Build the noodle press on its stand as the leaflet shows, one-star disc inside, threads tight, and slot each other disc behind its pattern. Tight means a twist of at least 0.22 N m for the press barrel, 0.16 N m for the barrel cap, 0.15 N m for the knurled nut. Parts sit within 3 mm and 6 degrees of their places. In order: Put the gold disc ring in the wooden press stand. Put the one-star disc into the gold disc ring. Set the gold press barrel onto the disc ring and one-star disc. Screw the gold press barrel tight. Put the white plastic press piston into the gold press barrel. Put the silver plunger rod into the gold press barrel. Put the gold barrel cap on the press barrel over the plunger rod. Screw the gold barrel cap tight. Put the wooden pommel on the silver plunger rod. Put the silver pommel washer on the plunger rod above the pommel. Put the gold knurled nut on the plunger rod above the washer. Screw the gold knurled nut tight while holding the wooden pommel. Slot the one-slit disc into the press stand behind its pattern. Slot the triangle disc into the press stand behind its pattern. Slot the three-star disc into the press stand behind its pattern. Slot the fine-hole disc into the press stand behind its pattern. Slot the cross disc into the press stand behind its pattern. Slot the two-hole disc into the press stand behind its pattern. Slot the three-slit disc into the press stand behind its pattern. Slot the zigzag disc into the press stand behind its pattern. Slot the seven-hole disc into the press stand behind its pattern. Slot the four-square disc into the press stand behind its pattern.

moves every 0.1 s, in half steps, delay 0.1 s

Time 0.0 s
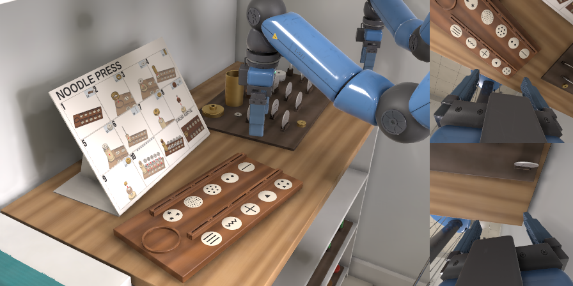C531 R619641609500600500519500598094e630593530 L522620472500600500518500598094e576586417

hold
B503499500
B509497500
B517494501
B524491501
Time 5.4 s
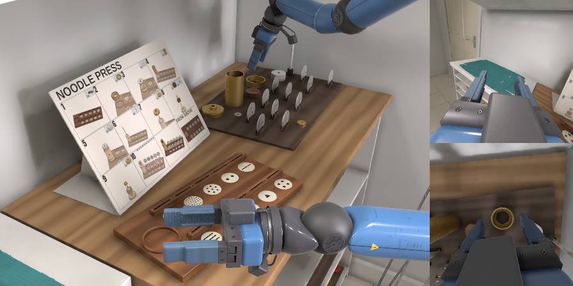C531 R533648633472595513540500592079e586585555 L481615375400500491491500600063e619618387

R500520500e501538499 L500520500e500536500
hold
L500500500
hold
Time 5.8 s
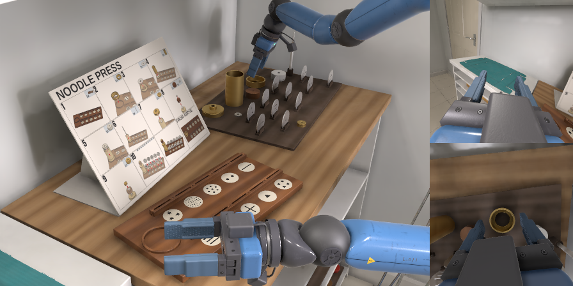C531 R533654633472595513540500592079e587592555 L481621375400500491491500600063e619625387

hold
hold
R499514499
R497524500
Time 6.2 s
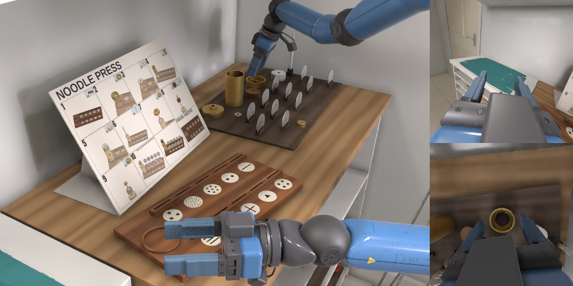C531 R533654633472595513540500592079e587592555 L481621375400500491491500600063e619625387

R497518500
hold
hold
hold
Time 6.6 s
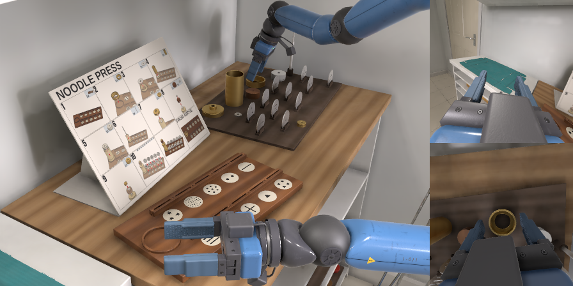C531 R532658633471595513540500592079e586591555 L481621375400500491491500600063e619625387

hold
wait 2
R500512500
R501522499
R501524499
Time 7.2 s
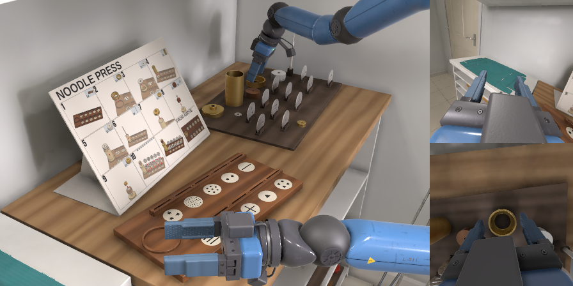C531 R532660633472595512540500592079e586591555 L481621375400500491491500600063e619625387

R501522501500500500476
R501514501
hold
hold
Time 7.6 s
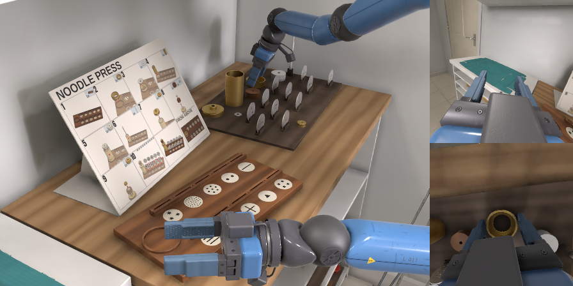C531 R533663633472595512540500592071e586589557 L481621375400500491491500600063e619625387

hold
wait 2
R499470499
R498440496
R497424492
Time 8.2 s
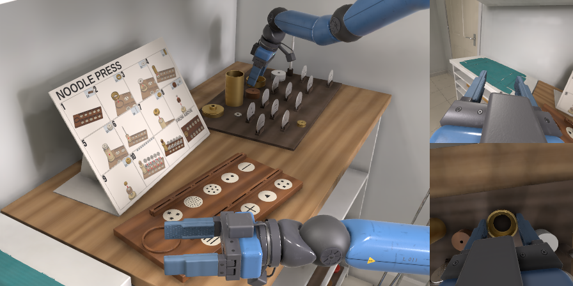C531 R533661633472595512540500592065e586591556 L481621375400500491491500600063e619625387

R496426483
R492430474
R488438462
R483446444499500501500
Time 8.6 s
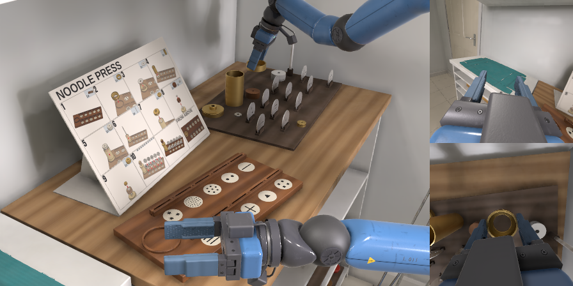C531 R532646629472595513540500592065e587595552 L481621375400500491491500600063e619625387

R477452425500500503500
R470464405
R466474388500498503500
R463482380500498503500
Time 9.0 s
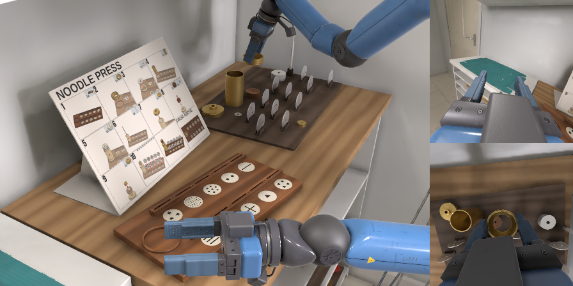C531 R527636614471595513540500591065e586604542 L481621375400500491491500600063e619625387

R463484380500498503500
R463486380500500503500
R464486379500500503500
R464486379500498503500
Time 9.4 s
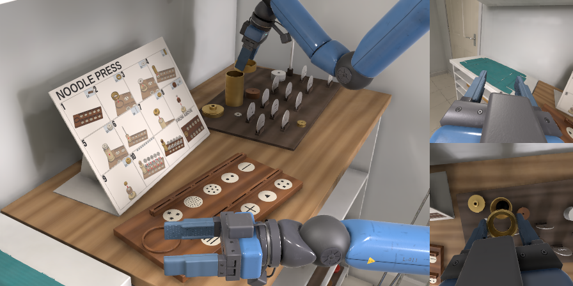C531 R519632588469594514540500592065e586613527 L481621375400500491491500600063e619625387

R463488377499498504500
R463492377
R463494380500498503500
R463496380502498504500
